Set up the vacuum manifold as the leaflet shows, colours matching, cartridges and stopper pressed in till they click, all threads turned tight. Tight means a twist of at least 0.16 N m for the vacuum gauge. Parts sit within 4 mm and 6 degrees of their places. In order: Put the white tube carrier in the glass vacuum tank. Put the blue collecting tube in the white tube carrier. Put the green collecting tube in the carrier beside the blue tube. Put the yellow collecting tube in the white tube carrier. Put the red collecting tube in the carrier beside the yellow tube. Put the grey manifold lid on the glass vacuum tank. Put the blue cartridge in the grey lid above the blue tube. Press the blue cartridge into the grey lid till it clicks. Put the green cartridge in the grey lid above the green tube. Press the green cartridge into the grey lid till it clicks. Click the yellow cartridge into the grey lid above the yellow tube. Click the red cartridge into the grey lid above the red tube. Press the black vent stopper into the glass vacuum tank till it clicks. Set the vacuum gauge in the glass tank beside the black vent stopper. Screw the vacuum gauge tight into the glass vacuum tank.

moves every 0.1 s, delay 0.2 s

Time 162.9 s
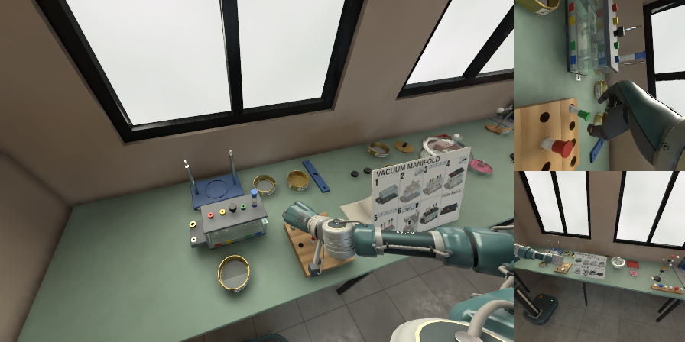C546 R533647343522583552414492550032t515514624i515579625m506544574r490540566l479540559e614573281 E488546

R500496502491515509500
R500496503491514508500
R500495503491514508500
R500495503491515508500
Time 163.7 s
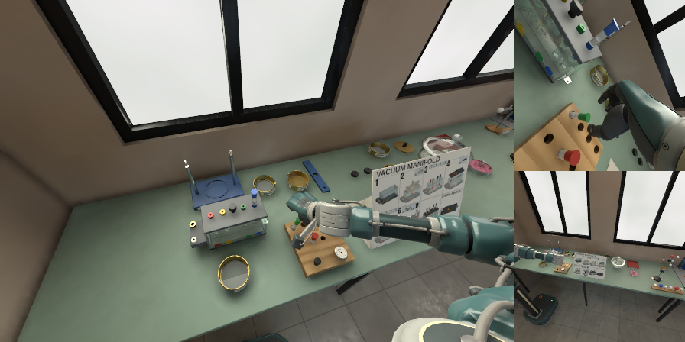C546 R534645345514597520444491582032t515514624i515579625m506544574r490540566l479539560e613572283 E488546

R501496503491515508500
R501496502491514508500e500494503
R501497502492512508500
R501497501495508505500
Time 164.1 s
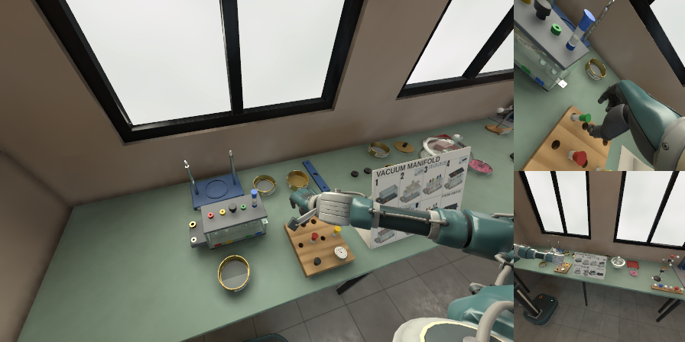C546 R535644345505600505463497593032t515514624i515579625m506544574r490540566l479539560e613571284 E488546

R500499500498504502500
hold
R499499499500500500500
hold
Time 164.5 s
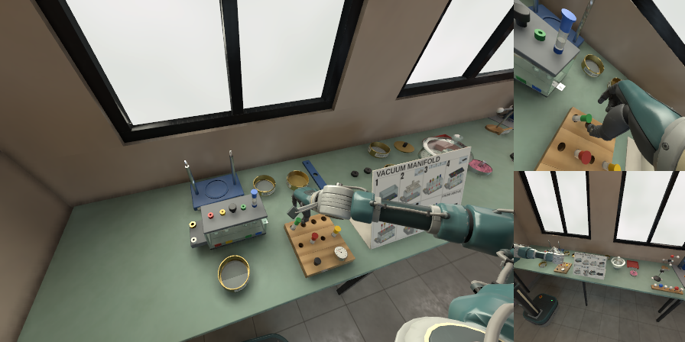C546 R535643346500600500470500595032t515514624i515579625m506544574r490540566l479539560e613571284 E488546

hold
Rt500499500i500502500m500500501
Rt500494501i501509501m499501512
Rt500485501i504516502m499514535
Rt500478499i507522499m499544547
Rt500480498i505517498m500558538
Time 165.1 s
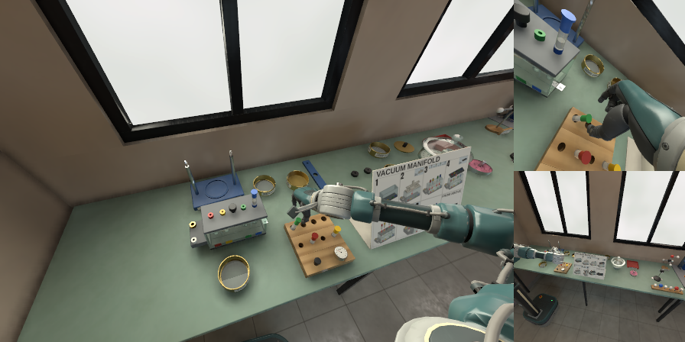C546 R535643346500600500470500595043t515508625i516588627m505545588r490540566l479539560e613571284 E488546

Ri505511497m501542517
Rm501526503
Rm501511499
hold
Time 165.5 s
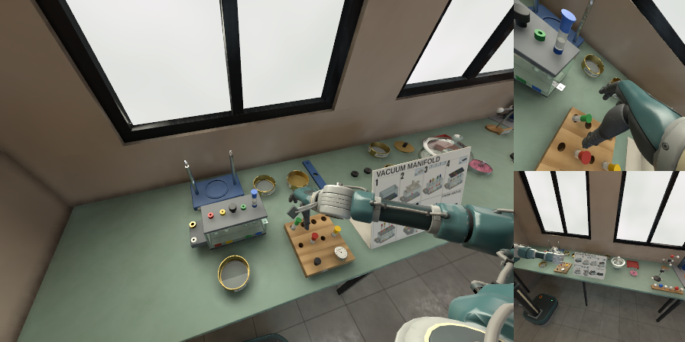C546 R535643346500600500470500595096t515489623i523606624m506600626r490540566l479539560e613571284 E488546

R499500499t500506501i500494501m500499499
R499503499t500512501i500488501m500491500
R499506498t500510501i500485501m500488500
R499507498t500511500i500487500m500487500
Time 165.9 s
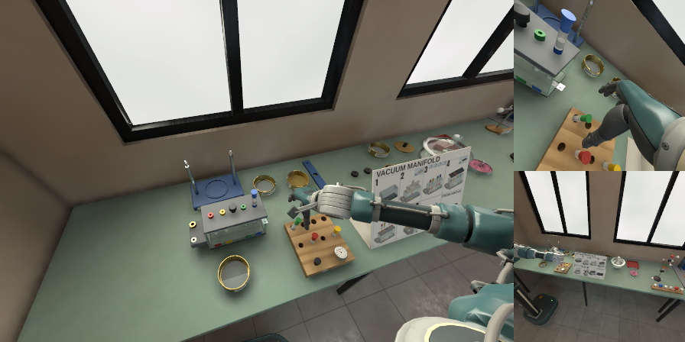C546 R535643346500600500470500595092t515494624i524600625m506603625r490540566l479539560e613571284 E488546

R499506498t500512500i500487500m500488500
R499504498t500512500i500487500m500488500
Rt500512500i500494500m500488500
R500500499t500505500i500495500m500495500
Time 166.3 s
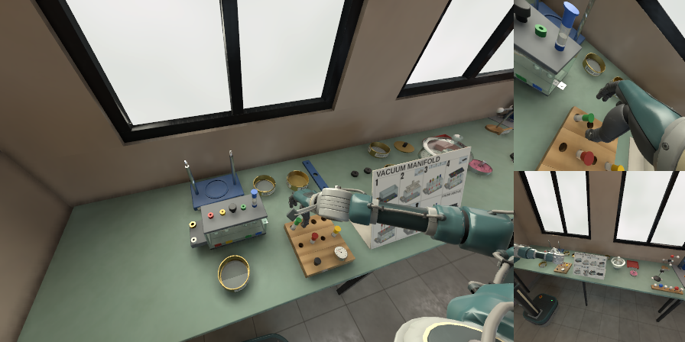C546 R535646346500600500470500595061t515508624i524582625m506587625r490540566l479539560e612572285 E488546

Rt500503500m500495500
Rt500499500i500499500m500499500
Rt500506500i500497500m500496500r500500499l500500499
Rt499500500i500499500m501500500r500499500l501500500
Rt500507500i500496500m500497500r500500499l500500499
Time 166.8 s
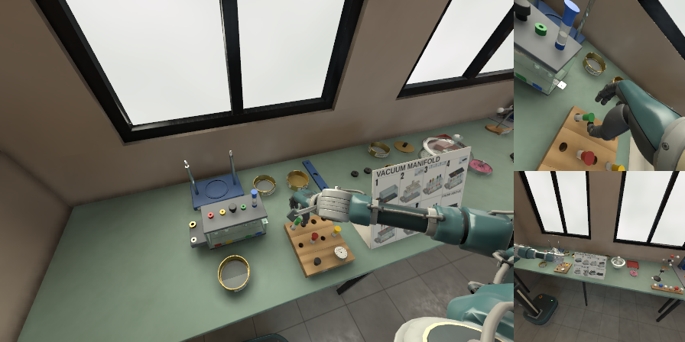C546 R535646346500600500470500595050t515514624i524578625m506579625r490540566l479539560e612572285 E488546

Rt500499500i500501500m500499500r500500501l500500501
Rm500499500
hold
Rt500499500
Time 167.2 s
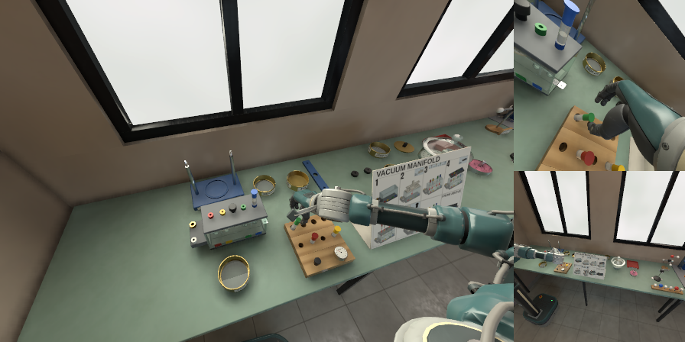C546 R535646346500600500470500595045t515516625i524577625m506577625r490540566l478539560e612572285 E488546

R499500499
R499506498
R500514497500501501500t500502500i500498500m500498500
R501519496t500503500i500499500m500499500r500500499l500500499
R500519497500500500500t500507499i500497500m500497500r500500497l501500498
